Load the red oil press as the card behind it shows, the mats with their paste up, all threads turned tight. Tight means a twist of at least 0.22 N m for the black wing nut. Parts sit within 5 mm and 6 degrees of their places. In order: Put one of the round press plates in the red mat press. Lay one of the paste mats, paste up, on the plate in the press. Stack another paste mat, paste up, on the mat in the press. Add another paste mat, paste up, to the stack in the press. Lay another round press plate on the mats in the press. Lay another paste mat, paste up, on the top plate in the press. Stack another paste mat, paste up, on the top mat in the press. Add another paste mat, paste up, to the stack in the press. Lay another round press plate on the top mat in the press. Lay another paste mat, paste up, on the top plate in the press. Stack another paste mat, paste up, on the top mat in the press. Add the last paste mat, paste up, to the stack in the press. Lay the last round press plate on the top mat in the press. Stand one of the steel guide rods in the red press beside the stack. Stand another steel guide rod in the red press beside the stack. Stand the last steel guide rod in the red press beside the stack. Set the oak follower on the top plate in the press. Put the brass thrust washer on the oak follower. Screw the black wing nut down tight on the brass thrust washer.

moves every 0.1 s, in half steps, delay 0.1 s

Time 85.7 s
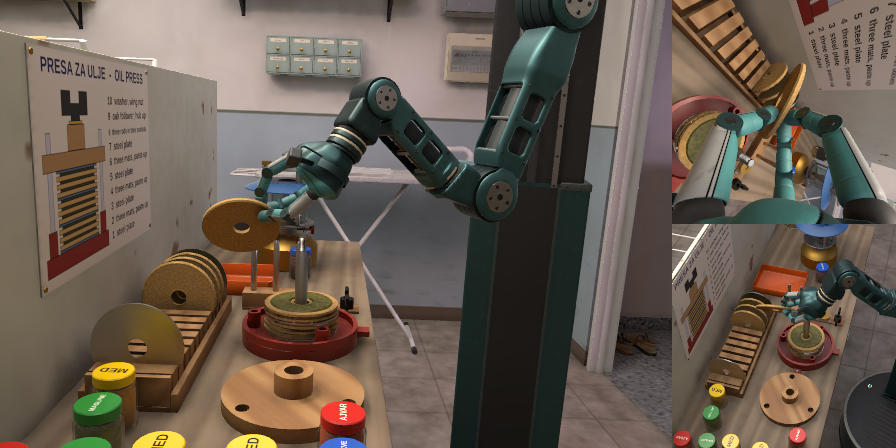C511 R477540479422556528484439578004t500484653i507504650m493504649e569534497

R548504505538492506500
R545508508538490506500
R542512507537490504500
R540514509537490504500i487492491m512493492
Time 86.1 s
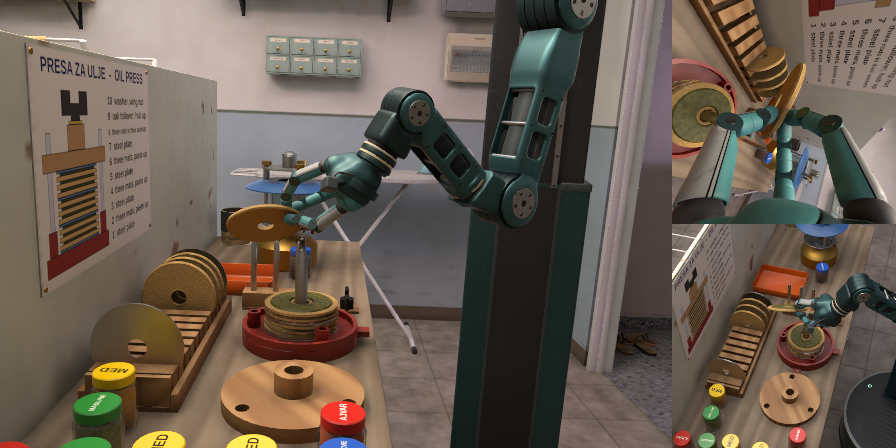C511 R486541480418545536482420558004t500484653i507504650m493504649e578536498

R539514507538490503500
R539514507538490503500
R539514507537490504500
R537514508537488504500
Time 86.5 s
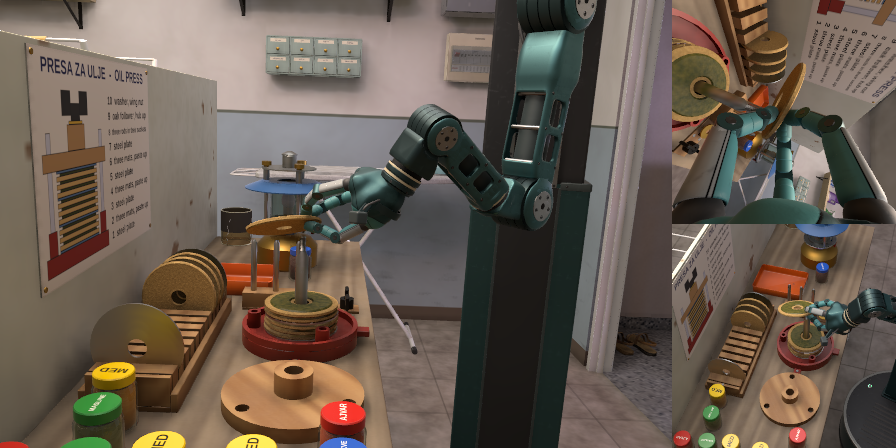C511 R494544482414532540481408533004t500484653i507504650m493504649e586538502

R535514508534488504500
R531512506531490503500
R524510504525494503500
R514506502
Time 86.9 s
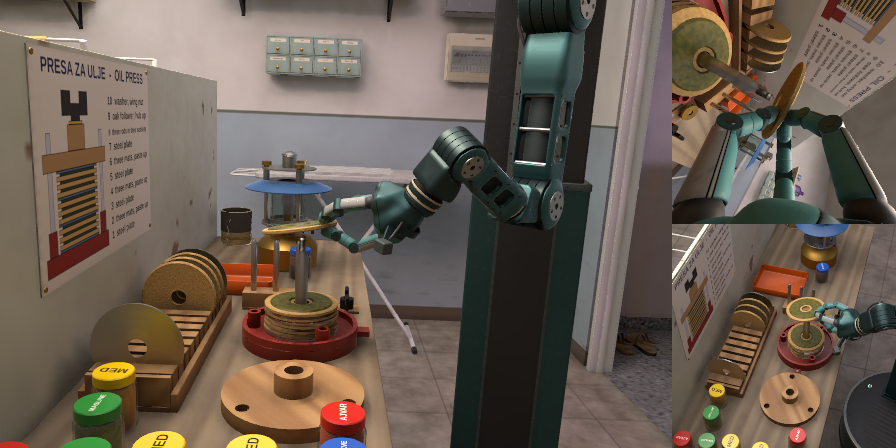C511 R500546483411521540481402510004t500484653i507504650m493504649e592538507

hold
R500500500500500500500
hold
R500508500
R500528500499500498500
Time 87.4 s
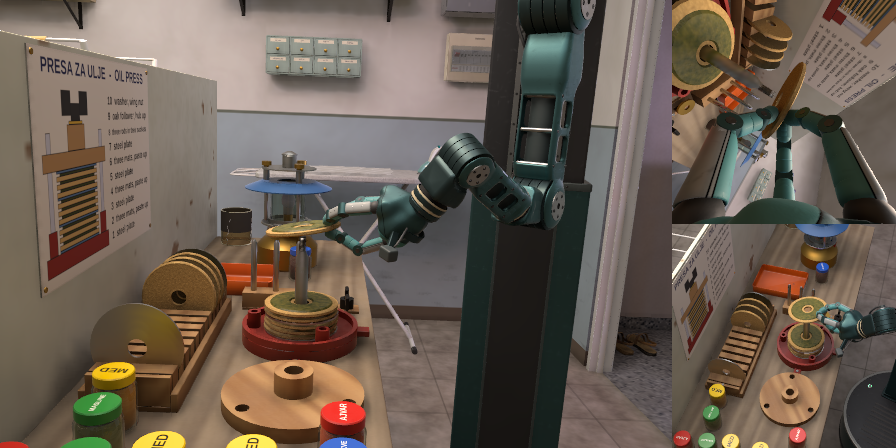C511 R501546483411521540481402509004t500484653i507504650m493504649e592538507

R499550498498500494500
R497562500495500491500
R497568500494498489500
R498570501494498489500
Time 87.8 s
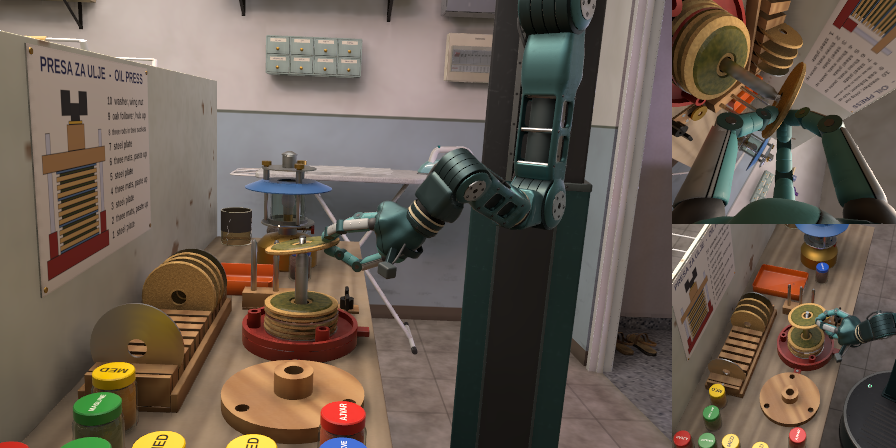C511 R501557483412525540477403511004t500484653i507504650m493504649e593538508

R498568501496500488500t500511495i492495495m507495495
R498556501497500490500t500502499i499499499m501499499
R498542501494500489500t500499500i501500500m499500500
R497526503491500482500t500499500i501501500m499501500
